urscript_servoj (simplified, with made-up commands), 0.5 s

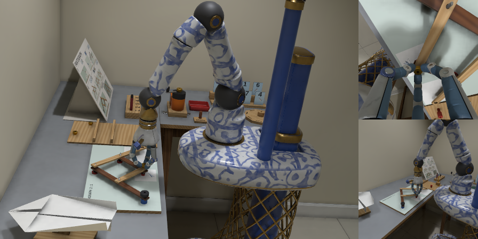R joints -42 23 -21 135 19 25 57, 357 125 56, 0 -1 -100, 63 -77 1, 13, tips 0 -15 146, 12 7 146, -13 7 146. Torso joints 532. Base. Camera 421 1538 862, -11 -91 -40, -99 7 10
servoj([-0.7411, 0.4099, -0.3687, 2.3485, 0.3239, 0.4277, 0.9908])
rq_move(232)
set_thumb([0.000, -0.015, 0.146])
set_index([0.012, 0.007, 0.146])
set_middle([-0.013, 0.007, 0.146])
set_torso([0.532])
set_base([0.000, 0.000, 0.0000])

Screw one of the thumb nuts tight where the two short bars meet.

servoj([-0.9832, 0.4684, -0.6434, 2.3473, 0.5867, 0.4784, 1.8418])
rq_move(255)
set_thumb([0.000, -0.005, 0.141])
set_index([0.000, 0.000, 0.140])
set_middle([0.000, -0.001, 0.139])
set_base([0.000, 0.000, 0.0002])
